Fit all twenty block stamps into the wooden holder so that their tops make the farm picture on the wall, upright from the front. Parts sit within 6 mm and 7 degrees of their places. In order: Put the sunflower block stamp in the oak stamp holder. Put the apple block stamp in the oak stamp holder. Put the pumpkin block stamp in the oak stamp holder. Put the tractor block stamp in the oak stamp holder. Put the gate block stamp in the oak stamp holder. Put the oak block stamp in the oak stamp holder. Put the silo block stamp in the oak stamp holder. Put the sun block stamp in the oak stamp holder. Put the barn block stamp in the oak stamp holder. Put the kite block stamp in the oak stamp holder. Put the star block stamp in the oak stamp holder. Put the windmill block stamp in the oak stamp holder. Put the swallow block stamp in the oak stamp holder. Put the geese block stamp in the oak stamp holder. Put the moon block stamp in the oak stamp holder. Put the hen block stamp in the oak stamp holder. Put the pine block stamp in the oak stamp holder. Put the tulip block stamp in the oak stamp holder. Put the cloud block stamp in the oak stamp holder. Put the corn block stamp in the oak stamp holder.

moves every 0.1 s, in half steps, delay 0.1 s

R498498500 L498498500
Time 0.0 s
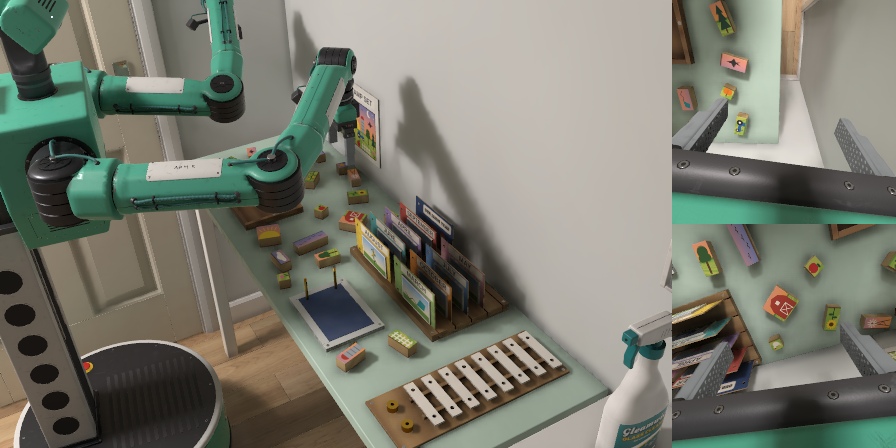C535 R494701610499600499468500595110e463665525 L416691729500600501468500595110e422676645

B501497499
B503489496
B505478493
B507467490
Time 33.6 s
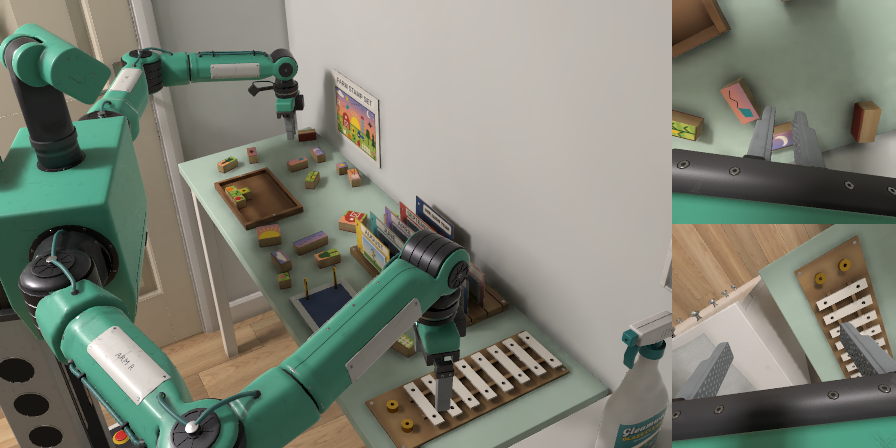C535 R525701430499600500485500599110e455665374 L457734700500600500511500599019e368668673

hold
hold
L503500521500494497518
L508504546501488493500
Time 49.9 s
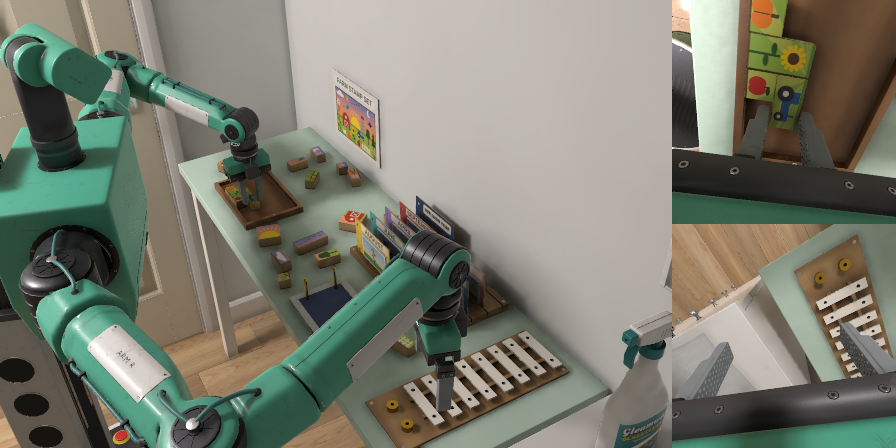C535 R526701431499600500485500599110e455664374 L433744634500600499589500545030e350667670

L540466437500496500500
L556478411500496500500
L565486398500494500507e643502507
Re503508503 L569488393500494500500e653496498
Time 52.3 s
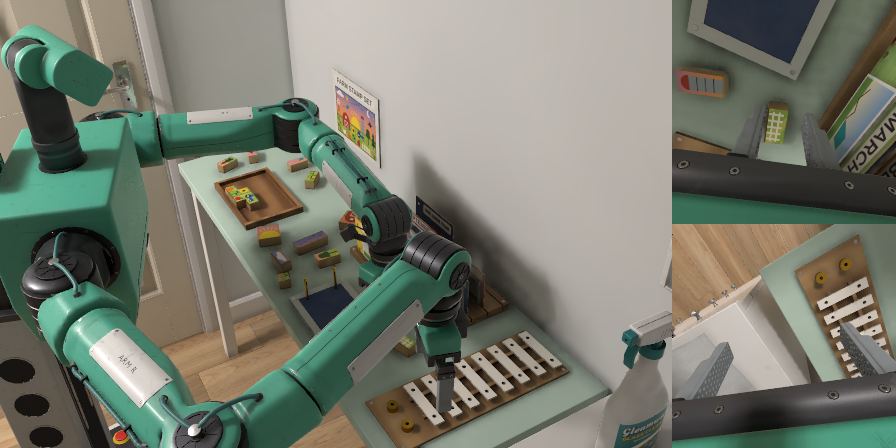C535 R526701430499600500485500599110e455665374 L515736506499600500575500566037e470671587

L529520462
L513510487
L503500503500500497500
hold
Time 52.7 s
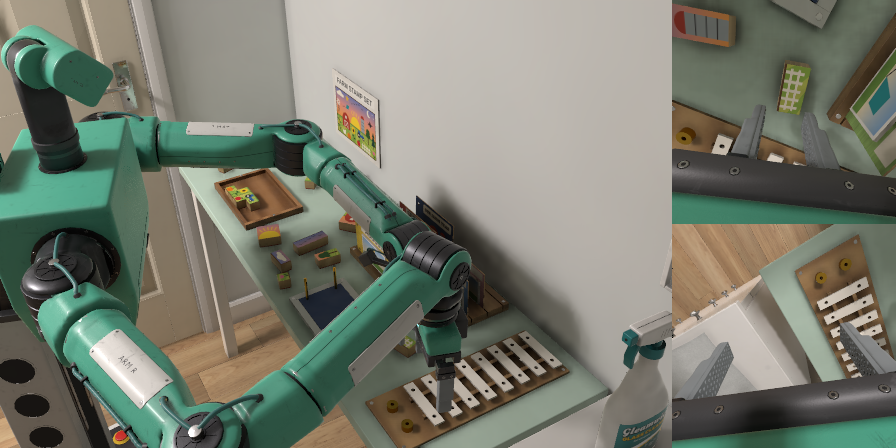C535 R526702430499600500485500599110e455665374 L522740495499600500574501567037e471675573

hold
hold
L497498503
L498498506
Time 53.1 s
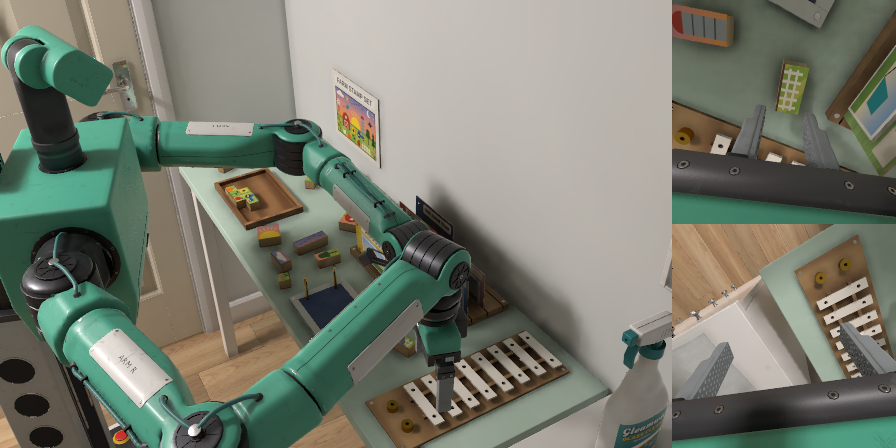C535 R526701430499600500485500599110e455665374 L522740496500600500574500567037e471675573

hold
hold
hold
L498514506
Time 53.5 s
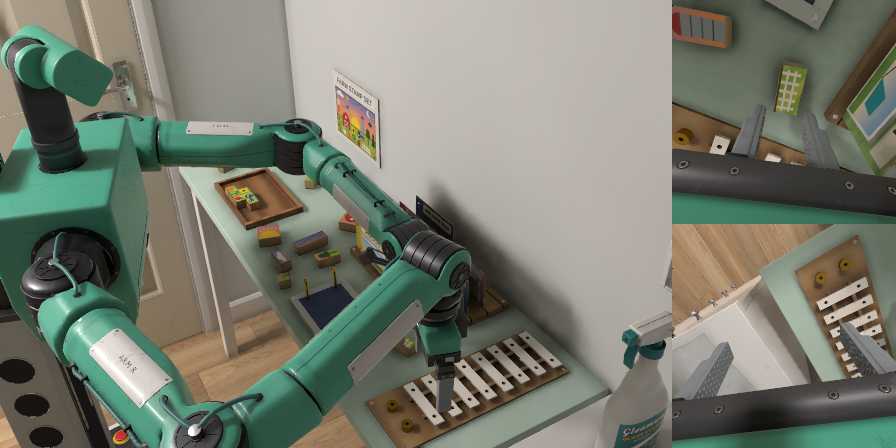C535 R526701430499600500485500599110e455665374 L522740496500600500574500567037e471675574

L497528510e500512497
L498534509
L499530504
L497522503
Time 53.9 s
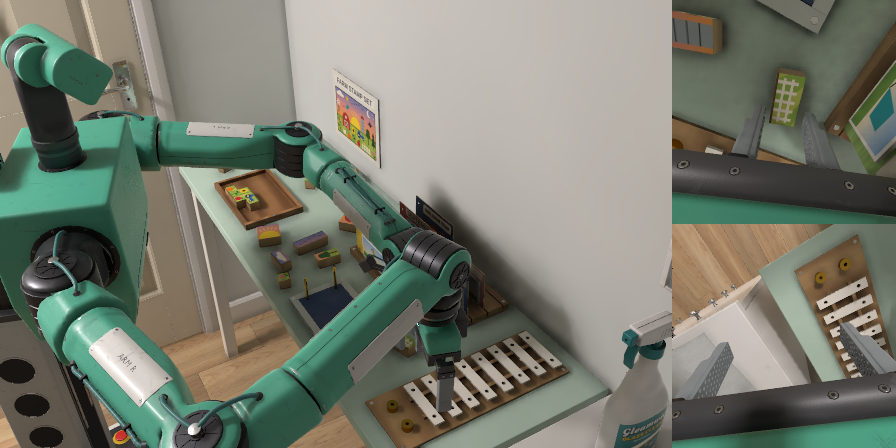C535 R526701430499600500485500599110e455665374 L522747498500600500574500567037e471676574

L499508502500500500482
hold
hold
hold
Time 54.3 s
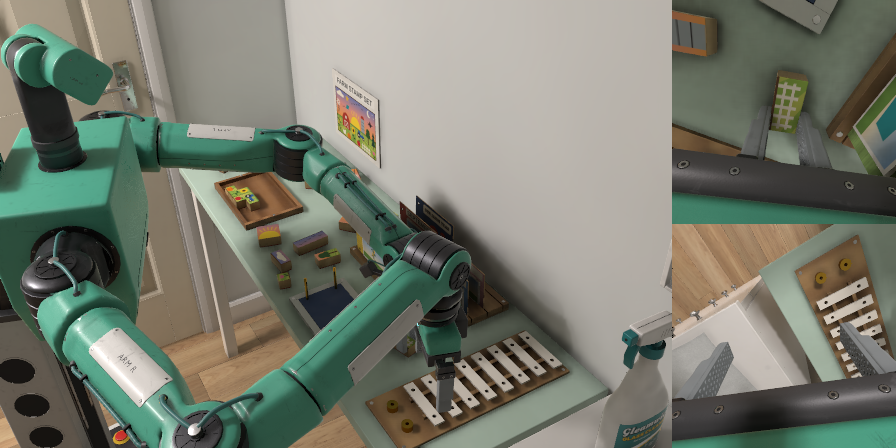C535 R526701430499600500485500599110e455665374 L522749498500600500574500567026e470678574

L497492503
L497462503
L493434505500500500490
L481432523
L463446547500502500500e498466561
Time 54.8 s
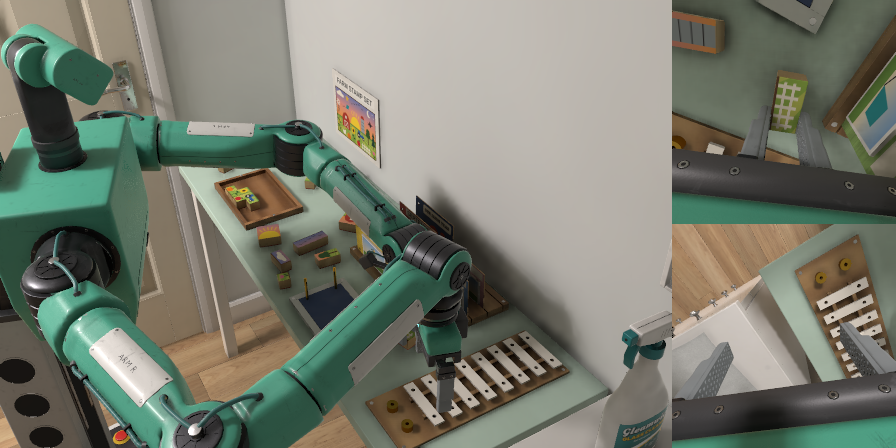C535 R526701430499600500485500599110e455665374 L522741498500600500574500567026e471675575

L446456577500506500500e490468596
L430462596500506500500e482478612
L423466605499506502500e471480622
L421466606500506503500
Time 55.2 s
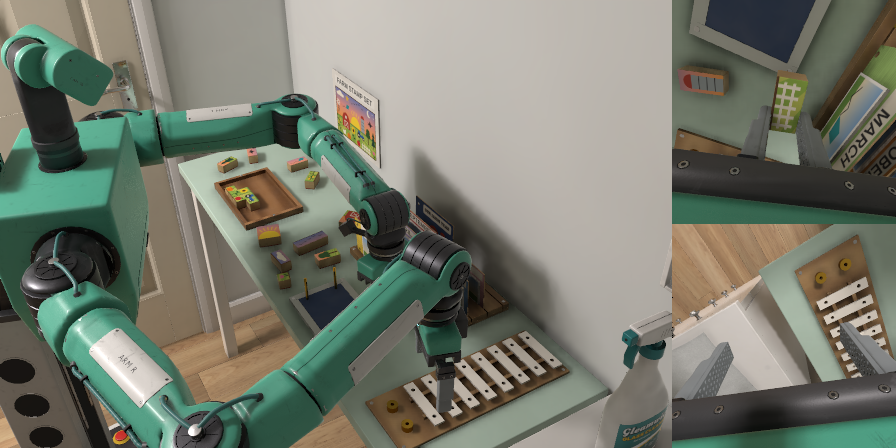C535 R526701430499600500485500599110e455665374 L512732513501600500576499565026e468668595

L421470606502506501500
L421474604502508501500
L419486607502508501500e440492606
L419496609502506501500e431492604
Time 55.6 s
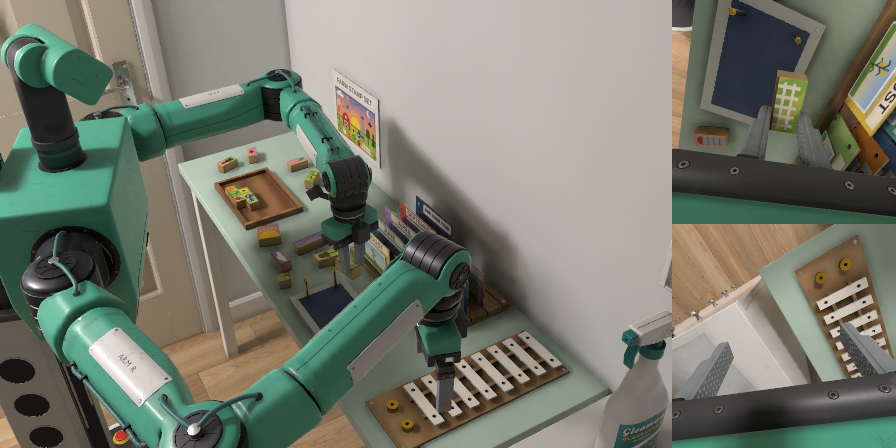C535 R526701430499600500485500599110e455665373 L495726535501600500579500561026e459664621

L419506609500506500500e420502605
L420512608499508502500e411510600
L420514608500508503500e403508594
L419514609502506501500e394508586
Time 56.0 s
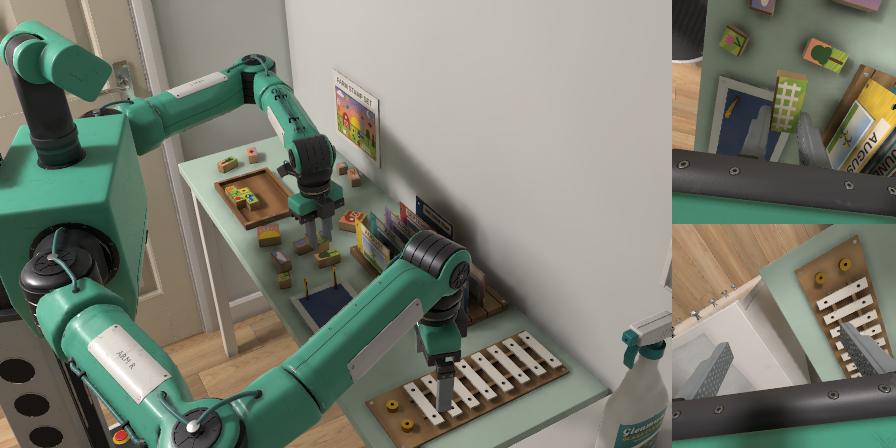C535 R526701430499600500485500599110e455664373 L478726558501600499582500557026e441664644

L420514608502506501500e384508583
L420514608502506501500e372508575
L419514609502506501500e363508568
L420514608502506501500e353506557
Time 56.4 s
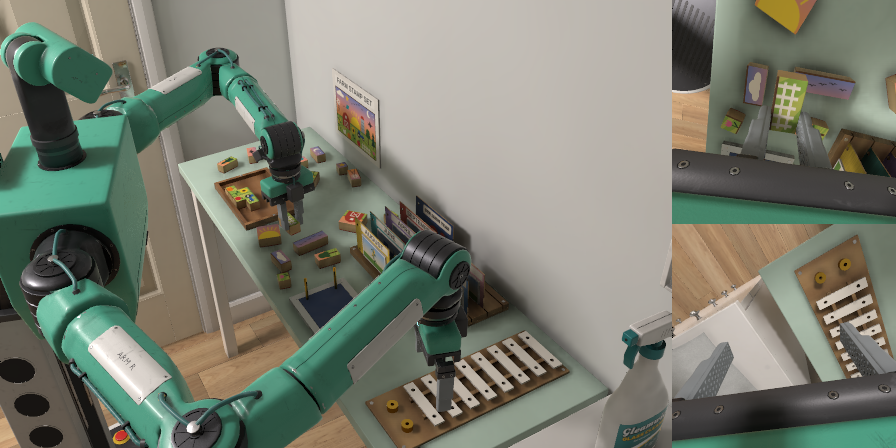C535 R526701430499600500485500599110e455665373 L461729581500600500585500553026e415665662

L420514608502506501500
L420514608500506500500
L421512606501508498500
L424514603503506500500
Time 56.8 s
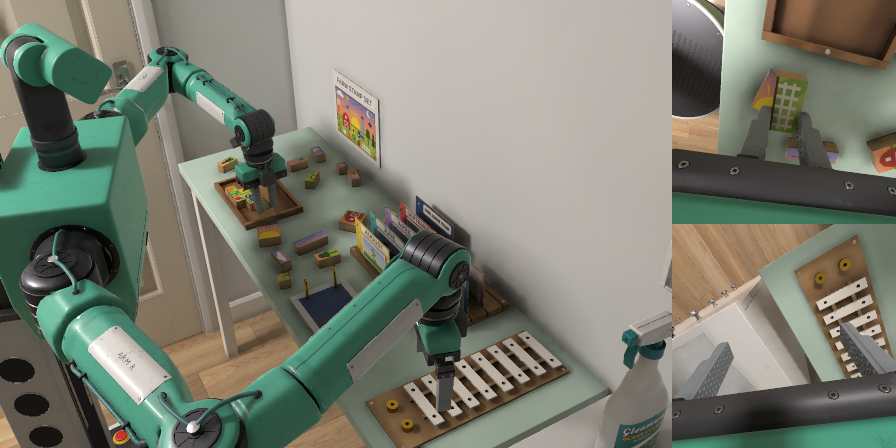C535 R526701431499600500485500599110e455665374 L444733605500600499587500549026e380667672

L438518584502504501500
L456520559502504501500
L477514530
hold
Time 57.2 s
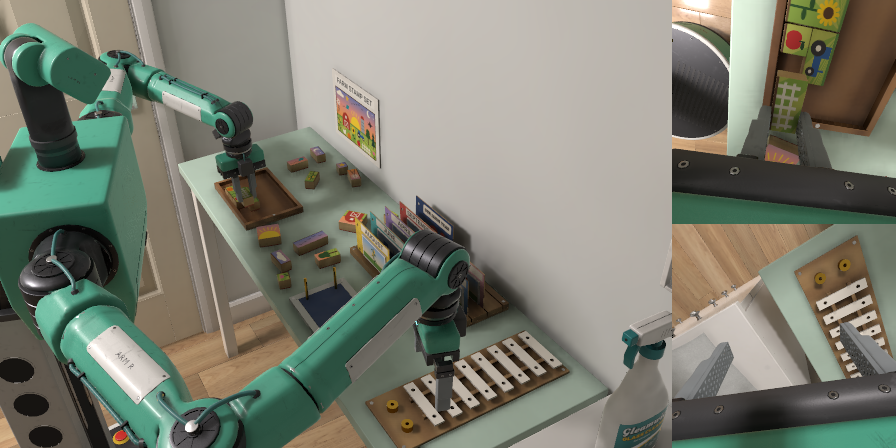C535 R525701431499600500485500599110e455665374 L431736623500600500589500545026e352667671

hold
L498498499
hold
hold
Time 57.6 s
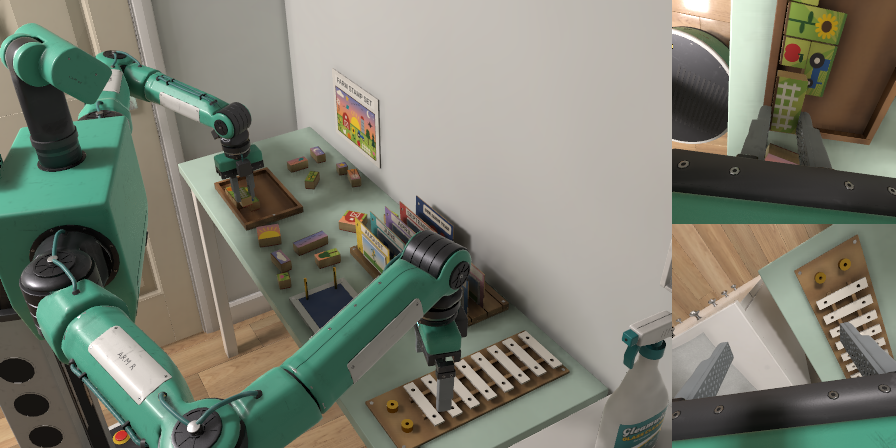C535 R526701431499600500485500599110e455665374 L430737624500600500589500545026e351667671

L498498499
L498498496
hold
hold
